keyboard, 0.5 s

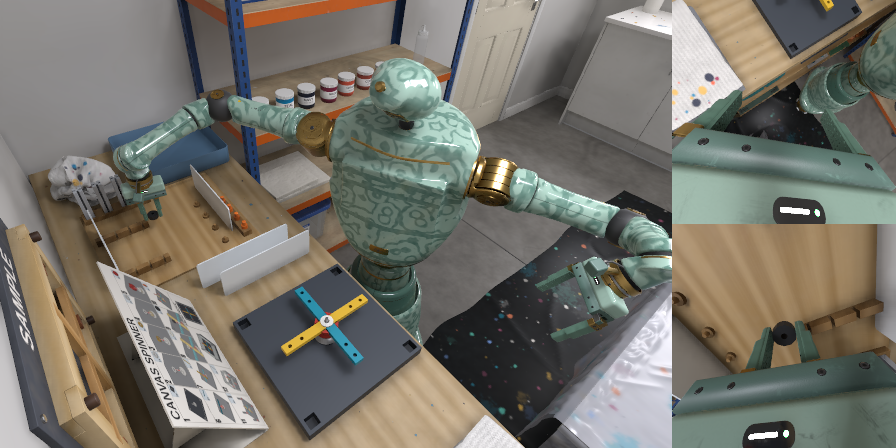R -528 851 925, -1 100 1, -88 0 -48, 31. L 464 660 472, -56 83 8, 13 -1 99, 110. Base. Camera 934, 3 68 73, 100 -4 0

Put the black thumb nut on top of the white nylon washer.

R> d89 r20 s62 q20 x8
